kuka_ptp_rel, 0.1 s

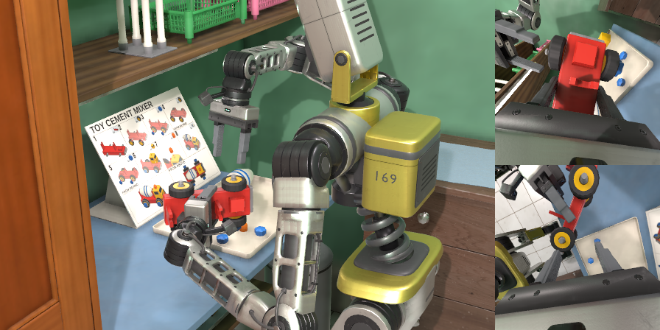R joints 101 21 -82 113 -78 86 13, 337 16 279, 3 20 -98, 99 -17 0, 64. L joints -12 23 0 121 -75 65 -161, 343 86 178, 26 -97 0, 0 0 -100, 70. Torso joints 392. Base. Camera -505 1361 913, 47 -79 -38, -86 -50 -1

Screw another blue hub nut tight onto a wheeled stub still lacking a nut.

R: PTP_REL {A1 -1.28, A2 1.30, A3 -1.48, A4 -1.28, A5 -1.38, A6 0.22, A7 -2.13}
R: GRIP(46.5)
L: PTP_REL {A1 -0.07, A2 0.01, A3 0.07, A4 0.02, A5 0.08, A6 0.03, A7 -0.06}
L: GRIP(59.6)
